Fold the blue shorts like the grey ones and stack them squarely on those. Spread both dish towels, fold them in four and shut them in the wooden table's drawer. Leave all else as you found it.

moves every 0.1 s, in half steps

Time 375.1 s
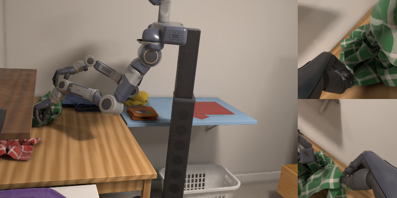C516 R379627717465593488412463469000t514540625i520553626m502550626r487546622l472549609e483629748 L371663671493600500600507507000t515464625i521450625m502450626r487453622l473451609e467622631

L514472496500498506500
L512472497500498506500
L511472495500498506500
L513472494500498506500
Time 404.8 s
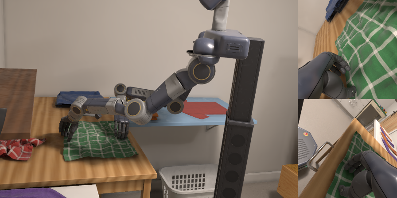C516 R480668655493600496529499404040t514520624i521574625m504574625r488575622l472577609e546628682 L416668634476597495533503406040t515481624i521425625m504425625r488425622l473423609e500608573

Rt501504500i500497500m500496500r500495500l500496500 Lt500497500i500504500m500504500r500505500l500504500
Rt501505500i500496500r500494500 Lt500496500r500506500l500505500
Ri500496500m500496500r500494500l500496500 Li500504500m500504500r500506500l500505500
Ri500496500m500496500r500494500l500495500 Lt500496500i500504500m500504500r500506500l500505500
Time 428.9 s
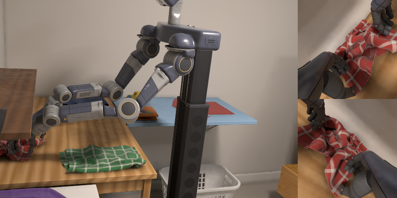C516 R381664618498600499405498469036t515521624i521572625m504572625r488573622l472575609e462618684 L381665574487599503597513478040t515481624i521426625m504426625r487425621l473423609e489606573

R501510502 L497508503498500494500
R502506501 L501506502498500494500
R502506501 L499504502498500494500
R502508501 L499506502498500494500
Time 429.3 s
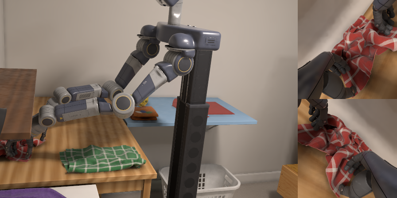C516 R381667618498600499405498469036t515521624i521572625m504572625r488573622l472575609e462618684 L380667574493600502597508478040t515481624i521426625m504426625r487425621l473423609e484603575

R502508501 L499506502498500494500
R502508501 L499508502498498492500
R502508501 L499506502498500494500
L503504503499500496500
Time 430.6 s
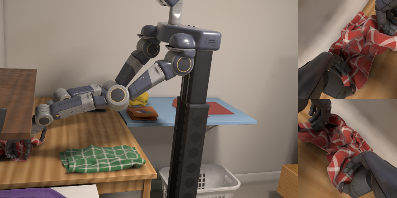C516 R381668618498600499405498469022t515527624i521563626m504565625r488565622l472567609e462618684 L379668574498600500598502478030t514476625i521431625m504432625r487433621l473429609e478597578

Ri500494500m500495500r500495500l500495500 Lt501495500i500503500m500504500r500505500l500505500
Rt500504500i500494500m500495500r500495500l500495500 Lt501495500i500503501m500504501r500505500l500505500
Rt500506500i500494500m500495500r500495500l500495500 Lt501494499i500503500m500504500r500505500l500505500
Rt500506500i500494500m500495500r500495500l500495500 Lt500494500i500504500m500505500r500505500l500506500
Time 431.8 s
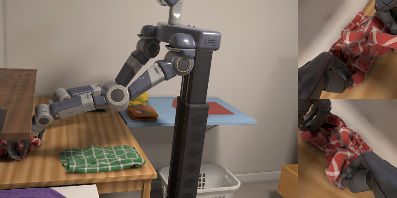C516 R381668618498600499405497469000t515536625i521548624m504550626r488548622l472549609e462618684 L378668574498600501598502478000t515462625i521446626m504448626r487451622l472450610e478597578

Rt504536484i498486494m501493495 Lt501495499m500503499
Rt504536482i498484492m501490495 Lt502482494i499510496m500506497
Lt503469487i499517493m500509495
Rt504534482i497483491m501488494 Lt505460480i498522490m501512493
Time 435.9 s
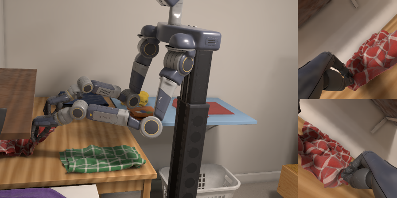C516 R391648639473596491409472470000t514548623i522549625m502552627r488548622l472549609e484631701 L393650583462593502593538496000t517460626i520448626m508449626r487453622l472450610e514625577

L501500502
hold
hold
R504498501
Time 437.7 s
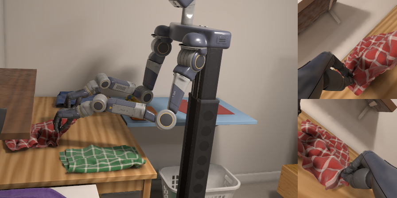C516 R410647671473596492408472472000t514548623i522549625m502552627r488548622l472549609e505631731 L412650615462593502592538494000t517460626i520448626m508449626r487453622l472450610e531625607

B468475496
B477482497
B487490499
hold
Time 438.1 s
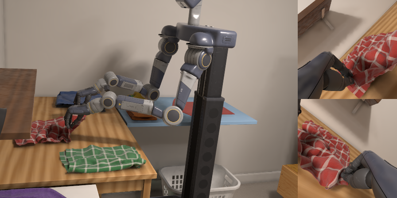C516 R418647685473596492408472473000t514548623i522549625m502552627r488548622l472549609e512631743 L419650628462593502592538493000t517460626i520448626m508449626r487453622l472450610e538625618

hold
hold
hold
hold
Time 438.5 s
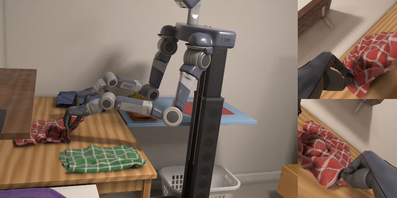C516 R417648683474596492408472472000t514548623i522549625m502552627r488548622l472549609e512631742 L418650627463593503592537493000t517460626i520448626m508449626r487453622l472450610e538625618

hold
hold
hold
hold
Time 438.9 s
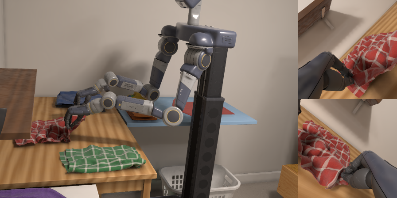C516 R418648684473596492408472472000t514548623i522549625m502552627r488548622l472549609e513631743 L419650627463593503592538493000t517460626i520448626m508449626r487453622l472450610e539625618

hold
hold
hold
hold
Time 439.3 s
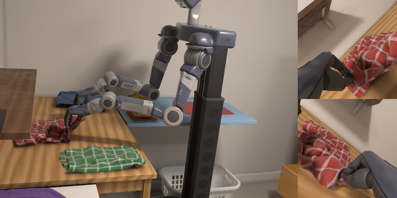C516 R418648683473596492408472472000t514548623i522549625m502552627r488548622l472549609e513631743 L419650627463593503592538493000t517460626i520448626m508449626r487453622l472450610e539625618

R491480505499500502500 L498476499501496502500
R480462510499498504500 L493454498499490504500
R476456511498498507500 L492446500499490504500
R478458510498500507500 L492448500501490502500
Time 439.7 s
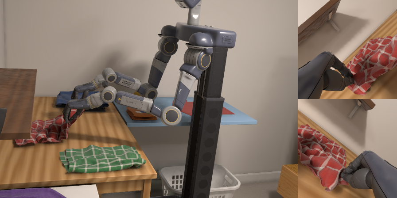C516 R413640685470595491409469472000t514548623i522549625m502552627r488547622l472549609e510631742 L417641627460592500592540499000t517460626i520448626m508449626r487453622l472450610e537625619

R476456511498500507500 L490446501501490504500
R476456511498498507500 L489448499499490504500
R477456508498498507500 L491448498499490504500
R477456508497498505500 L491448498499488504500
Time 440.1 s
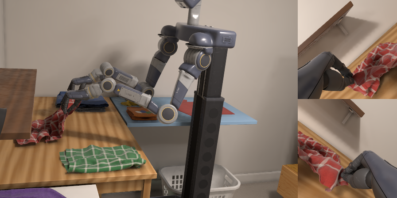C516 R407631687466593489411464471000t514548623i522549625m502552627r488547622l472549609e505629742 L414630626458591497590542506000t517460626i520448626m508449626r487453622l472450610e532623619

R476456511497498505500 L492448500499490504500
R478458510498500507500 L492446500499490504500
R481458507500500506500 L494448502501492504500
R483456505500500506500 L494450500499494504500
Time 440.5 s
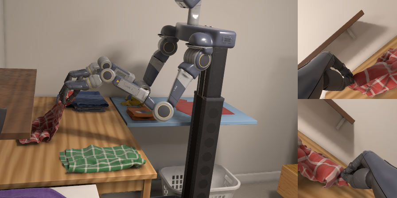C516 R402622688462592488413460471000t514548623i522549625m502552627r488547622l472549609e499626742 L412620626456589494589545512000t517460626i520448626m508449626r487453622l472450610e528620619

R484456502498500507500 L494452500499494502500
R486456502497498505500 L494450502499494502500
R484454502497498505500 L496450501499496504500e477480490
R484456502498500507500 L496452499499496504500
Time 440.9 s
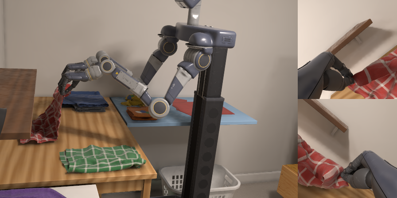C516 R398612689458590486415456471000t514548623i522549625m502552627r488548622l472549609e494623741 L410608626453588492587547515000t517460626i520448626m508449626r487453622l472450610e522616618

R484456502498500507500 L496452499499494504500
R486456502 L494450502499494504500
R485456504499500504500 L494450502499496504500
R484456502498500507500 L494450502499496504500
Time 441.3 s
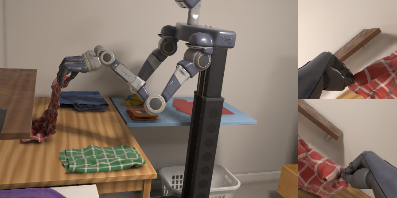C516 R393602689454588485417452472000t514548623i522549625m502552627r488548622l472549609e488620740 L408597626451587489585550518000t517460626i520448626m508449626r487453622l472450610e517612617

R486456502498500507500 L496452499499494504500
R486454502498498507500 L496452499499494504500
R484456502498498507500 L494450502499494504500
R485458504 L496454501
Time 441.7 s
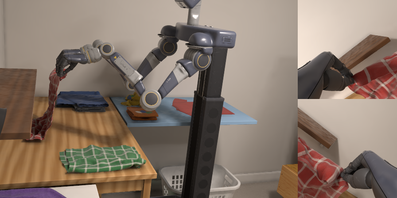C516 R389592689451585483420448472000t514548623i522549625m502552627r488547622l472549609e483616740 L406586626449585486582553522000t517460626i520448626m508449626r487453622l472450610e512607617

R493474504499500502500 L498472501501498502500
Rm503487493
R504498499
L504498501
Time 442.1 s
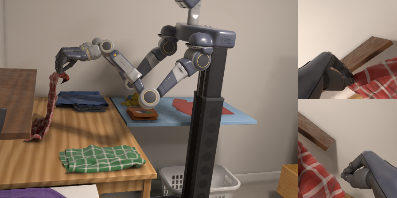C516 R389590690450585482420447472000t514549623i522549625m508552627r488547622l472549609e481614740 L406584626449585487582553522000t517460626i520448626m508449626r487453622l472450610e510605617

hold
hold
L502498499
Rt502504498i498497498m496495496r500503500l500504500 L501498498
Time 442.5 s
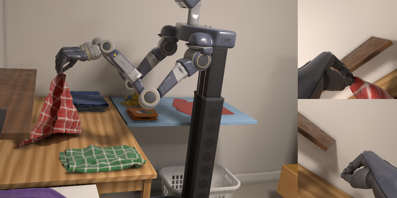C516 R389590689450585482420447472000t514550623i523549625m508553627r488548622l472549609e481614740 L406584626449585486582553522000t517460626i520448626m508449626r487453622l472450610e510605617

hold
Rt502507497i498494497m497494496
Rt504514494i498489496m500492496
Rt503509496i499492497m500494497
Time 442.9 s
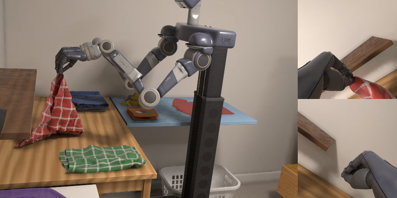C516 R389590689450585482420447472000t512550622i522550626m504553626r488550622l472553609e481614740 L406584625449585487582553522000t517460626i520448626m508449626r487453622l472450610e510605617

Rt502500499i500497499m500497498
Rt502495501i501500500m500498499
Rt502496500
Rt501498500i500499500
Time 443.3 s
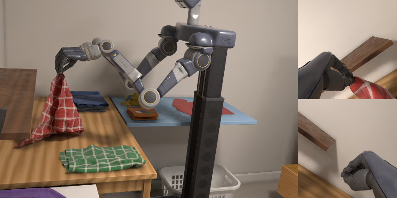C516 R389590689450585482420447472000t513547622i523551626m503552626r488550622l472553609e481614740 L406584625449585486582553522000t517460626i520448626m508449626r487453622l472450610e510605617

hold
hold
Rm500499500
hold
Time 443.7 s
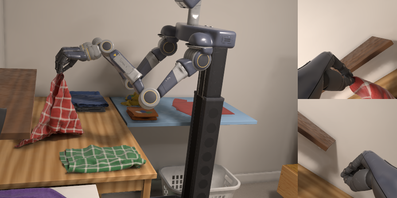C516 R389590689450585482420447472000t513546622i523550626m503552626r488550622l472553609e481614740 L406584625449585487582553522000t517460626i520448626m508449626r487453622l472450610e510605617

hold
Rt501499500i500501500
hold
Ri500501500
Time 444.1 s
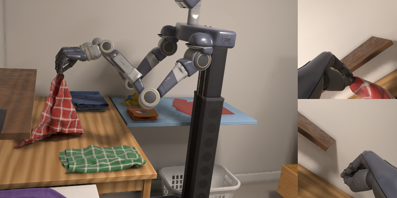C516 R389590689450585482420447472000t512546622i522549625m503552626r488550622l472553609e481614740 L406584625449585487582553522000t517460626i520448626m508449626r487453622l472450610e510605617

Rt501499500
Ri501502501
hold
Rt500499500
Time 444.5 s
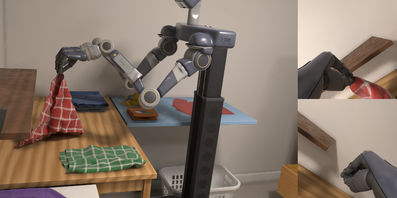C516 R389590689450585482420447472000t513545621i523550626m503551626r488550622l472553609e481614740 L406584625449585487582553522000t517460626i520448626m508449626r487453622l472450610e510605617

Rt500499500
hold
hold
hold
R528516505503496495500i501502501m500500499r500501500
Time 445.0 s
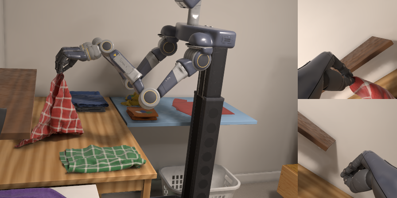C516 R389591690451585482420447472000t513545621i523550626m503551626r488550622l472553609e481614740 L406584625449585487582553522000t517460626i520448626m508449626r487453622l472450610e510605617

R556534510505490488500t500490502i502508502m499509501r499508500l499507501e522520519
R565540511507488486500t500478502i501519502m499514501r499517501l500513501
R565540509507488486500t500474502i501522501m500521500r500520501l500518500
R564540508506488484500i499517500m501515499r501512499l499515499
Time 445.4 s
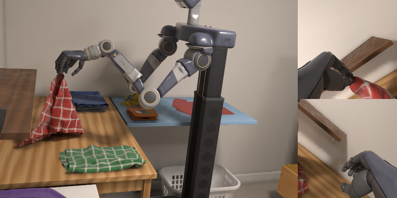C516 R404600692461591483418458462031t513523624i525570628m503569627r487569623l472568610e488620743 L406584625449585487582553522000t517460626i520448626m508449626r487453622l472450610e510605617

R564540508508490483500t501491500i498510499m501510499r501508499l501510499
R562540508508490485500i497503498r500505499l501506499
R564540508507488486500t501500500l501503500
R564546499507486486500
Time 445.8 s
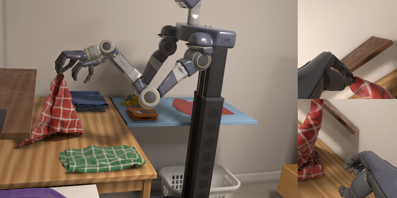C516 R418610693473595485417469453042t514518623i522575626m503575626r487575622l472577609e495624745 L406584625449585487582553522000t517460626i520448626m508449626r487453622l472450610e510605617

R564554491509484487500
R565558487509484487500t501501501i499499500m501499500
R565558487509484487500
R565558487509482487500
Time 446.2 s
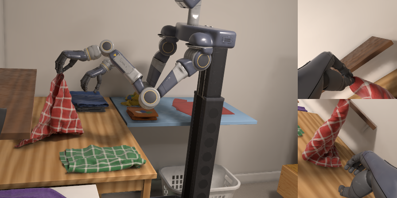C516 R432623690484598489422480441040t514519624i521574626m504574626r487575622l472577609e505629746 L406584625449585487582553522000t517460626i520448626m508449626r487453622l472450610e510605617

R561554488509484487500m500500499
R537532492
R514510496501496498500
hold
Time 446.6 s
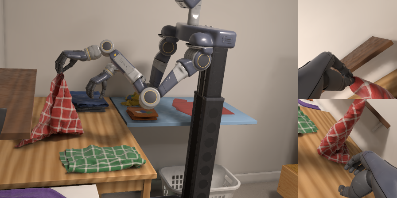C516 R439629689489599491425486436040t514519624i521574626m504574625r487575622l472577609e512631746 L406584625449585487582553522000t517460626i520448626m508449626r487453622l472450610e510605617

R501498502
hold
hold
R480498510500506500500 L520498513498504501500
R457498518500512500500 L535498524500510500500
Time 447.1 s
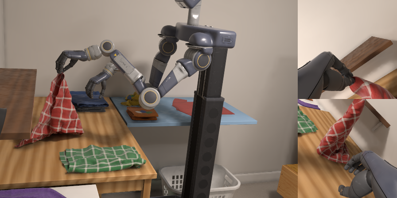C516 R437629690489599491424486437040t515519624i521574626m504574625r487575622l472577609e510631746 L408584626449585487582553521000t517460626i520448626m508449626r487453622l472450610e511606617

R450500522500514500500 L538500527500512500500e519514493
R450500522500512500500 L538500527500510500500e519514493
R450498522500512500500 L538498527500510500500
R449498520501512502500 L538498527500512500500
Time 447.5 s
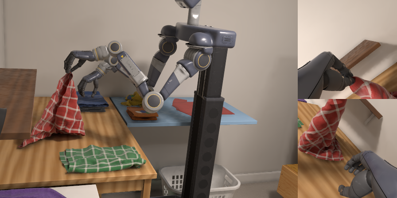C516 R425629694489599492418487445040t515519624i521574626m504574625r487575622l472577609e504628746 L416584632447585491583553514000t517460626i520448626m508449626r487453622l472450610e515610616

R449498520499512502500 L538500527500512500500
R452498521498512501500 L540500526500512500500
R464500514500508500500 L546504525500512500500
R477502506501504502500 L552510523500514500500
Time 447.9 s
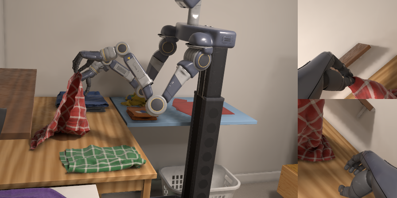C516 R415629698489599493414487452040t515519624i521574626m504574625r487575622l472577609e499626746 L424585638447584496584554506000t517460626i520448626m508449626r487453622l472450610e520614617

R485502504501502502500 L553512521502514499500
R485502504500502500500 L554512523501514498500
R483504505500502500500 L554512523499514498500
R483504505 L552512523500512500500
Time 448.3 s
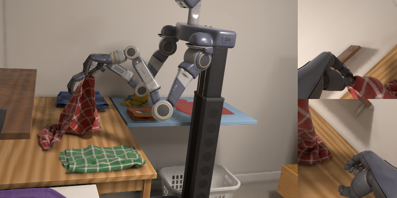C516 R411630699488599493413486453040t515519624i521574626m504574625r487575622l472577609e497625746 L436588643447585502585553497000t517460626i520448626m508449626r487453622l472450610e527619618

R483502505501502502500 L552514523500512500500
R483502505 L554514523500514500500
R482504503500502500500 L556512522500514500500e536520505
R484502502 L551510519500514500500e534516503
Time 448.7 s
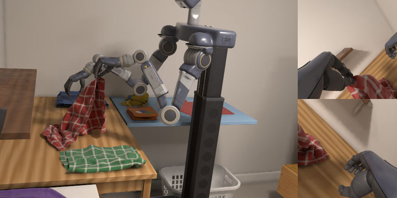C516 R406631700488599494412486454040t515519624i521574626m504574625r487575622l472577609e494624746 L447591649447584507584554489000t517460626i520448626m508449626r487453622l472450610e536625620

R492500502500502500500 L530506513
hold
hold
hold
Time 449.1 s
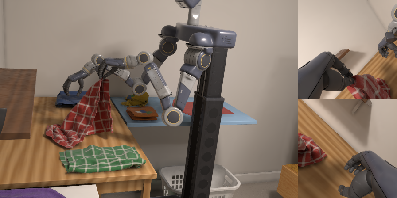C516 R405631700488599494412486455040t515519624i521574626m504574625r487575622l472577609e494623746 L451592650447585509583553486000t517460626i520448626m508449626r487453622l472450610e539626621

hold
hold
hold
hold
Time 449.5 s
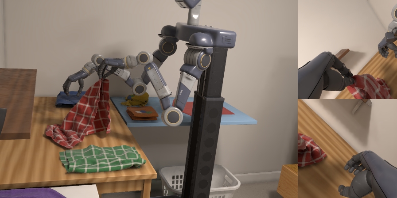C516 R405631700488599494412486455040t515519624i521574626m504574625r487575622l472577609e494623746 L451592650447585509583553486000t517460626i520448626m508449626r487453622l472450610e539626621

hold
hold
hold
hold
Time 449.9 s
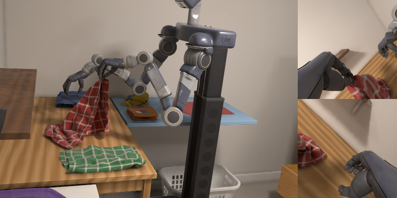C516 R405632700488599494412486455040t515519624i521574626m504574625r487575622l472577609e494623746 L451592650447585509583553486000t517460626i520448626m508449626r487453622l472450610e539626621

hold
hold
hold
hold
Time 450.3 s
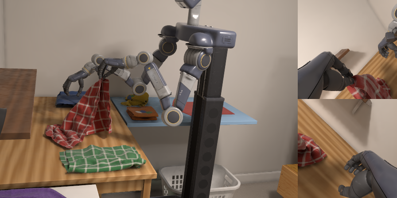C516 R405632700488599494412486455040t515519624i521574626m504574625r487575622l472577609e494623746 L451592650447585509583553486000t517460626i520448626m508449626r487453622l472450610e539626621

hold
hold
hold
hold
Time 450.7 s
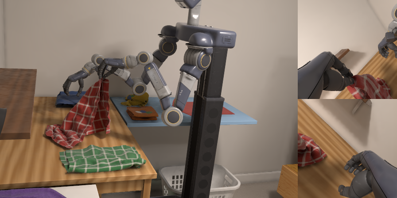C516 R405632700488599494412486455040t515519624i521574626m504574625r487575622l472577609e494623746 L451592650447585509583553486000t517460626i520448626m508449626r487453622l472450610e539626621

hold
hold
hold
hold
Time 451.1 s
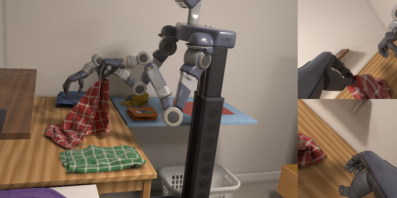C516 R405632700488599494412486455040t515519624i521574626m504574625r487575622l472577609e494623746 L451592650447585509583553486000t517460626i520448626m508449626r487453622l472450610e539626621

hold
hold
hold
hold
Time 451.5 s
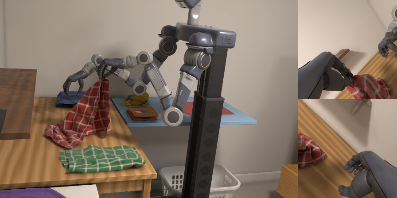C516 R405632700488599494412486455040t515519624i521574626m504574625r487575622l472577609e494623746 L451592650447585509583553486000t517460626i520448626m508449626r487453622l472450610e539626621

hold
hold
R499502496 L514522507499504498500
R495504491500498500500 L526546514498506494500
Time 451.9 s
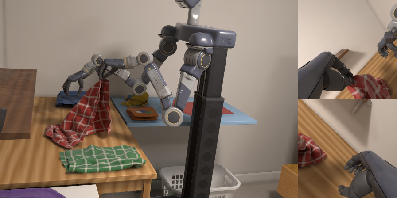C516 R405632700488599494412486455040t515519624i521574626m504574625r487575622l472577609e494623746 L452594651448585509584553485000t517460626i520448626m508449626r487453622l472450610e541627622

R497504488 L532554518498506494500
R497504488500498500500 L530552519499506496500
R495506489 L529552517498506494500
R495506489500498500500 L529552517498506494500
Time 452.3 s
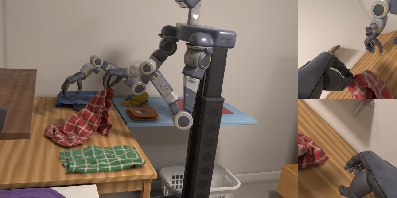C516 R403633698488599494412487454040t515519624i521574626m504574625r487575622l472577609e492623745 L458606655452587511585549480000t517460626i520448626m508449626r487453622l472450610e554632631

R495506489 L529552517498506494500
R495504489500498500500 L529552517498508494500
R497504488502498499500 L529552515498508494500
R497506488501498498500 L527554517498506494500
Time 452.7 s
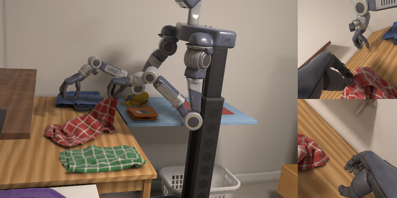C516 R402635695489599494413488452040t515519624i521574626m504574625r487575622l472577609e491622744 L465618658457589512586545475000t517460626i520448626m508449626r487453622l472450610e567634643

R495506489 L524554518498504492500
R495506489500498500500 L519554518497504490500
R494506487 L518554520497504488500
R494506485 L518554520497502488500
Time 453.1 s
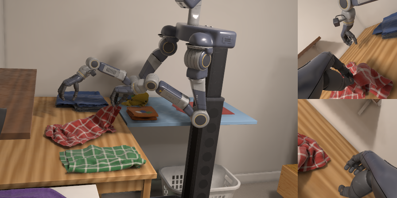C516 R400637692490599494414488451040t515519624i521574626m504574625r487575622l472577609e489621743 L469630663464592512588538472000t517460626i520448626m508449626r487453622l472450610e576633652

R494506485500500500500 L520554520497504490500
R494508487 L520556520495504491500
R494506487500498500500 L518554520495504489500
R494506487 L517552518497502488500
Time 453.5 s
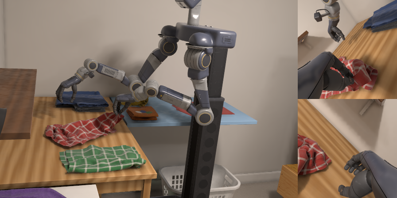C516 R398638689490599494414489450040t515519624i521574626m504574625r487575622l472577609e488619742 L473643667471595510590530468000t517460626i520448626m508449626r487453622l472450610e582631656

R494506487502498499500 L514544513498502492500e512492515
R495506491 L508532508498500494500e508494512
R497506490500498500500 L508528506498500494500
R497506490 L508528506498500494500
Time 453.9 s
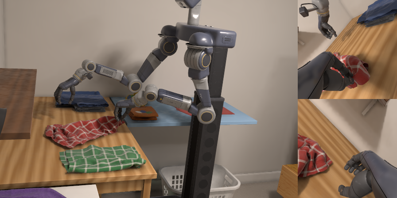C516 R397640687491599495415490449040t515519624i521574626m504574625r487575622l472577609e486618741 L475651669477597509591525467000t517460626i520448626m508448626r487453622l472450610e584629659

R498506492 L508528506497500495500
R498506492 L506526507497500495500
L505516503
hold
